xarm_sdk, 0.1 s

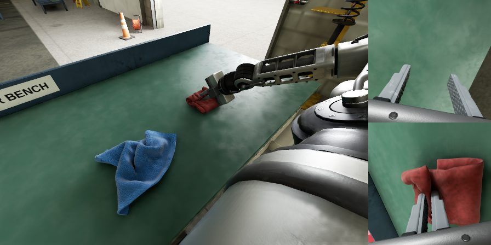R 435 -481 260, 70 0 -71, -71 1 -70, 8. L 372 273 431, 0 0 -100, -100 -1 0, 59. Base. Head -43 46. Camera 99 -55 656, 51 -48 -72, -68 -73 0
right.set_servo_cartesian([435.3, -480.9, 260.3, -135.4, 0.2, -90.4])
right.set_gripper_position(60)
left.set_servo_cartesian([372.2, 272.7, 430.6, 179.9, 0.1, -89.2])
left.set_gripper_position(454)
base.move(0.0, 0.0, 0.0)
head.move(-43.0, 45.8)

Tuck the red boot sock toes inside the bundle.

right.set_servo_cartesian([434.4, -480.5, 259.7, -135.4, 0.2, -90.4])
right.set_gripper_position(64)
